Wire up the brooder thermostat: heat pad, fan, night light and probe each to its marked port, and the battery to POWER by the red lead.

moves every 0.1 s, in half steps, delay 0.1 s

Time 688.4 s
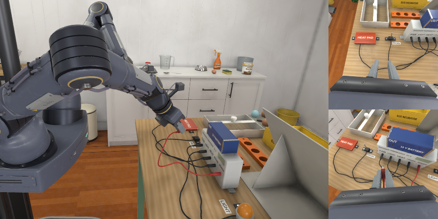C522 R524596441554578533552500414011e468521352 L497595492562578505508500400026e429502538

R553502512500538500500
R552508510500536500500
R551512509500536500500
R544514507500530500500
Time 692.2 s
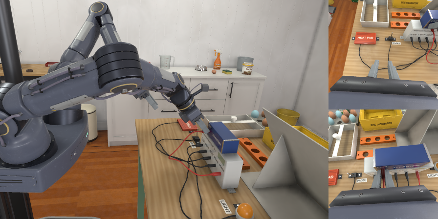C522 R546599446562578510516500401019e479529371 L497595492562578505508500400026e429502538

R501502497
R499500498
R487486495
R472468490
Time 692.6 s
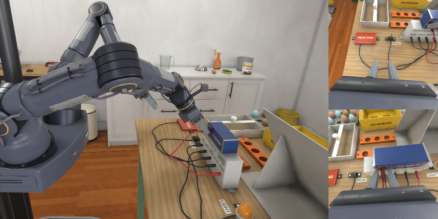C522 R546598445562578510516500401026e478529371 L497595492562578505508500400026e428502538

R457452481
R446442475501498497540
R438440468500498496540
R436444462501500497540
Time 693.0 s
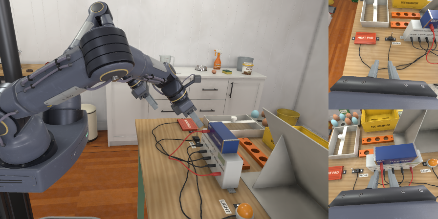C522 R537588442563577510516500401026e472520366 L497595492562578505508500400026e428502538

R439452459501500497540e445446467
R443456457501500497540e443452468
R456468462499500498539
R469478472
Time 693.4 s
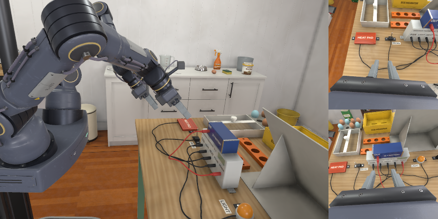C522 R523577434565575511517500401053e460509356 L497595492562578505508500400026e429502539

R485490485500500500500
R497500493
hold
hold
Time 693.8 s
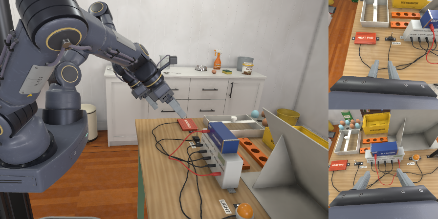C522 R518573431566574511517500401077e455505353 L497595492562578505508500400026e429502539

hold
hold
hold
hold
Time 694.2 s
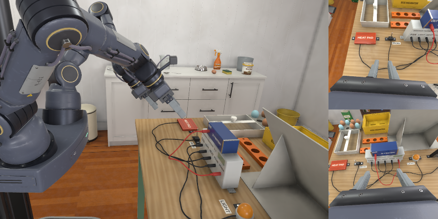C522 R518573431566575511517500401077e455505353 L497595492562578505508500400026e429502539

hold
hold
hold
hold
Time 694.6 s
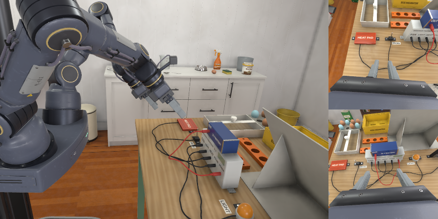C522 R518573431566575511517500401077e455505353 L497595492562578505508500400026e429502538

done
